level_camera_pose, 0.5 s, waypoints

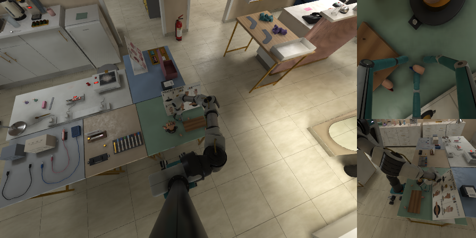R 13 1220 516, 12 98 -18, -52 21 83, 37, tips 0 -27 199, 21 12 200, -21 12 199. Base. Camera 1235, 0 92 40, 100 0 0
R503805379512598482448521583037t500500500i500500500m500500500 B500500500

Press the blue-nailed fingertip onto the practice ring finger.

R503805379512598482448521583023t500501500i489493501m509494500
